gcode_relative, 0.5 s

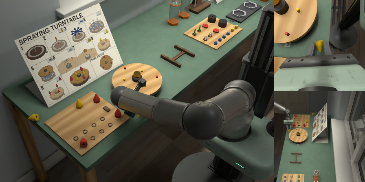R 219 -301 20, -57 -8 -82, -15 99 0, 27. Camera 882 282 978, -53 -49 -69, -68 73 1

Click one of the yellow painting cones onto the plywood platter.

G91 G1 X-30.9 Y-25.9 Z68.4 A1.7 B-12.1 C1.9 S23.2
